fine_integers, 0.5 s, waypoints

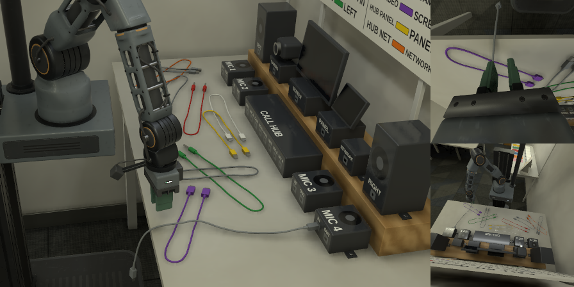R 273 -305 72, 1 1 -100, -21 98 1, 22. Base. Camera 138 -1391 889, 20 83 -51, 98 -21 4
27297,-30455,7185,-3368,31169,182,2181,0,0,0

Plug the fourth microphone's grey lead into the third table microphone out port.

26001,-32484,7150,2358,31286,25,2181,0,0,-2
